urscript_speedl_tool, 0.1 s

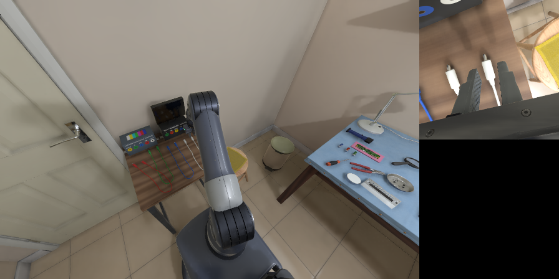R -123 700 694, -13 97 22, 87 0 50, 24. Base. Camera 743, 0 73 68, 100 0 0

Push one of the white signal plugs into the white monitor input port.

speedl(in_tool([-0.011, -0.007, 0.093, 0.00, 0.00, 0.00]), a=5)
rq_move(199)
set_base([0.000, 0.000, 0.00])
